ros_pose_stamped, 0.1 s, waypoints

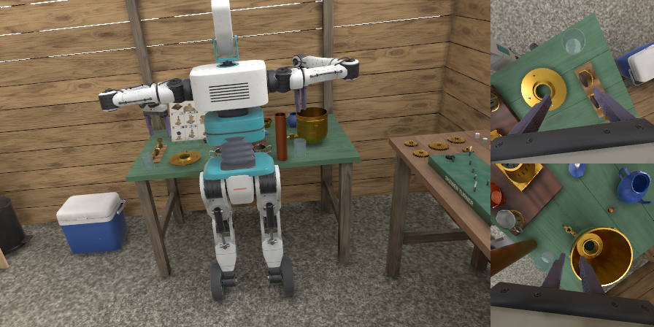R 323 -354 960, 0 0 -100, 62 -78 0, 34. L 310 430 897, 0 0 -100, 36 93 0, 102. Base. Camera -1606 -91 1619, 89 3 -45, -1 -100 -10
right_pose: {position: {x: 0.3232, y: -0.3537, z: 0.9597}, orientation: {x: 0.944, y: 0.329, z: 0.001, w: 0.001}}
right_gripper: {position: 0.0340}
left_pose: {position: {x: 0.3105, y: 0.4303, z: 0.8974}, orientation: {x: 0.182, y: 0.983, z: -0.001, w: 0.003}}
left_gripper: {position: 0.1020}
base: {forward: 0.0000, left: 0.0000, turn_left: 0.000}

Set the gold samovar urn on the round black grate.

right_pose: {position: {x: 0.3222, y: -0.3536, z: 0.9244}, orientation: {x: 0.944, y: 0.329, z: 0.001, w: 0.001}}
left_pose: {position: {x: 0.3108, y: 0.4292, z: 0.8974}, orientation: {x: 0.182, y: 0.983, z: -0.001, w: 0.003}}
base: {forward: -0.0001, left: 0.0000, turn_left: 0.000}
